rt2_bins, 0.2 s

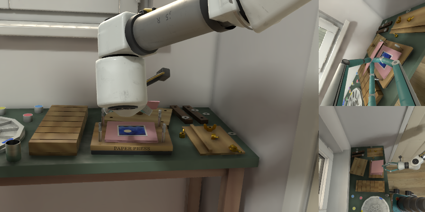R 353 -295 132, 93 5 -37, -37 -3 -93, 0, tips 0 -8 199, 5 3 199, -4 3 199. Base. Camera -451 -380 380, 95 2 -30, 4 -100 5

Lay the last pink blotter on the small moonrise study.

0 134 128 118 128 128 130 255 128 128 128 128 128 128 128 128 128 128 128 128
